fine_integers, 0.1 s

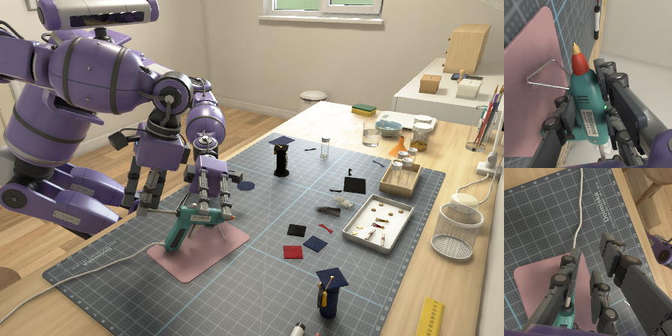R 289 -586 133, -37 0 -93, -17 98 6, 20. L 431 -571 70, -2 -98 -21, 40 -20 89, 29. Camera 416 -1229 536, 15 87 -47, 98 -18 -2
28866,-58570,13317,2502,-27508,-449,2002,43051,-57060,7047,17561,3525,-3144,2872

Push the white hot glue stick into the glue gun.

29859,-58369,12972,2590,-27591,-469,2000,42393,-57233,7165,17556,3421,-3232,1280
